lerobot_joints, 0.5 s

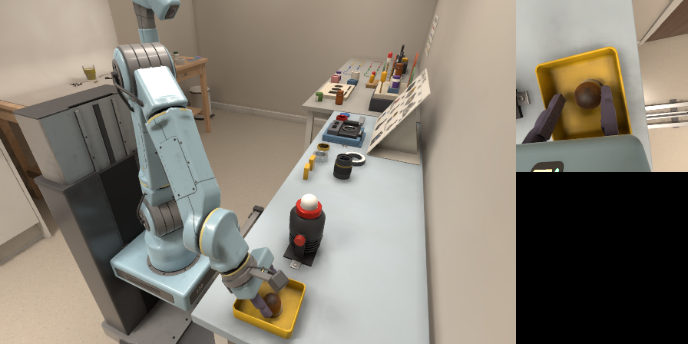R joints 26 6 -3 134 56 22 88, 444 -153 27, 55 1 -83, 2 -100 0, 57. Torso joints 302. Camera 567 -452 538, -36 77 -53, 90 43 0
{"j1.pos": 26.4, "j2.pos": 6.3, "j3.pos": -3.1, "j4.pos": 134.3, "j5.pos": 55.6, "j6.pos": 22.1, "j7.pos": 88.4, "grip.pos": 79, "t1.pos": 302.1}

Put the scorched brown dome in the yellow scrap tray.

{"j1.pos": 24.4, "j2.pos": 2.0, "j3.pos": -6.1, "j4.pos": 131.0, "j5.pos": 38.8, "j6.pos": 27.9, "j7.pos": 102.4, "grip.pos": 79, "t1.pos": 302.2}
